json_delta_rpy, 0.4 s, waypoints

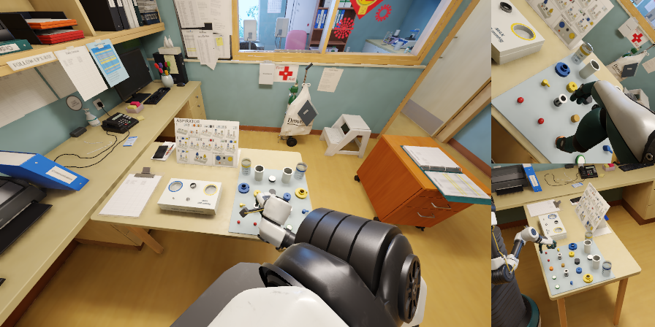R 265 -351 908, 0 0 -100, 82 -57 0, 73, tips 15 2 124, 24 88 125, 6 92 125, -10 40 66, -22 39 60. Base. Head -43 45. Camera 49 -59 1562, 52 -48 -71, -68 -73 0

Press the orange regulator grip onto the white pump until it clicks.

{"arm": {"position": {"x": -37.7, "y": -33.3, "z": -75.0}, "rotation": {"roll": -0.3, "pitch": -0.2, "yaw": 0.6}, "grip": 0.53, "thumb": {"thumb_x": 0.1, "thumb_y": 12.2, "thumb_z": 0.0}, "index": {"index_x": 0.0, "index_y": -9.6, "index_z": 0.2}, "middle": {"middle_x": 0.0, "middle_y": -13.2, "middle_z": 0.0}, "ring": {"ring_x": -0.1, "ring_y": 0.5, "ring_z": 0.7}, "little": {"little_x": 0.6, "little_y": 0.2, "little_z": 1.1}}, "base": {"forward": 0.0, "left": -0.1, "turn_left": 0.1}, "head": {"pan": 0.6, "tilt": 0.0}}
